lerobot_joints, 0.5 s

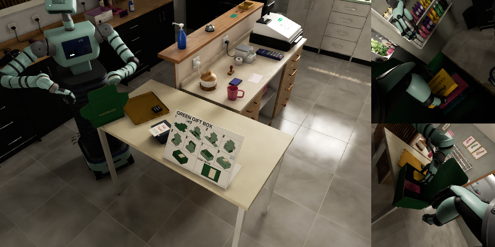R joints 28 72 -33 128 83 -54 14, 402 -196 1035, 17 9 -98, 57 81 17, 26, tips 13 20 105, 18 59 105, 3 58 105. L joints 50 25 -43 88 97 -87 -9, 450 -2 966, 0 1 -100, -3 100 1, 46, tips 13 -8 104, 18 -66 105, 4 -67 105. Torso joints 343. Base. Camera 2054 -369 2113, -64 40 -65, 55 84 -2
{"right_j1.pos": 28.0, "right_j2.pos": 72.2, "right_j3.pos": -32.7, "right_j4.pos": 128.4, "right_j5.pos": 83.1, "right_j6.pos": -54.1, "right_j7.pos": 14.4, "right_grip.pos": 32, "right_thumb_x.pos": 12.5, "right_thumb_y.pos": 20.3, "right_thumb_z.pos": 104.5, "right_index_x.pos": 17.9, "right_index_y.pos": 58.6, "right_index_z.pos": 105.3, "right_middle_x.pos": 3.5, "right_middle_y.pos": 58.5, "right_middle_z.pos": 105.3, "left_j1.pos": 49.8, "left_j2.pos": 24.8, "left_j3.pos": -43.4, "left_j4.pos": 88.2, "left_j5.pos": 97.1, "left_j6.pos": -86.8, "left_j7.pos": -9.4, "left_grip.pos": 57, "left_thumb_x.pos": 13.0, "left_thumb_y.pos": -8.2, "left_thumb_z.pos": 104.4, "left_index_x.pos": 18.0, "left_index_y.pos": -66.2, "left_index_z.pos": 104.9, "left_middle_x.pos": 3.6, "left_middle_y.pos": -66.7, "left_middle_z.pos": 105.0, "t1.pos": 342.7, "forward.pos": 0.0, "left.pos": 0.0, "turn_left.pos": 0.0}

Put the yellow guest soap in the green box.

{"right_j1.pos": 27.9, "right_j2.pos": 72.2, "right_j3.pos": -32.7, "right_j4.pos": 128.4, "right_j5.pos": 83.2, "right_j6.pos": -54.0, "right_j7.pos": 14.3, "right_grip.pos": 32, "right_thumb_x.pos": 12.3, "right_thumb_y.pos": 20.3, "right_thumb_z.pos": 104.5, "right_index_x.pos": 17.9, "right_index_y.pos": 58.4, "right_index_z.pos": 105.3, "right_middle_x.pos": 3.5, "right_middle_y.pos": 58.2, "right_middle_z.pos": 105.2, "left_j1.pos": 46.4, "left_j2.pos": 19.5, "left_j3.pos": -44.5, "left_j4.pos": 79.0, "left_j5.pos": 91.4, "left_j6.pos": -80.5, "left_j7.pos": -19.4, "left_grip.pos": 38, "left_thumb_x.pos": 12.9, "left_thumb_y.pos": -18.6, "left_thumb_z.pos": 103.7, "left_index_x.pos": 17.8, "left_index_y.pos": -58.6, "left_index_z.pos": 104.0, "left_middle_x.pos": 3.6, "left_middle_y.pos": -62.3, "left_middle_z.pos": 104.1, "t1.pos": 342.7, "forward.pos": 0.0, "left.pos": -0.1, "turn_left.pos": 0.0}
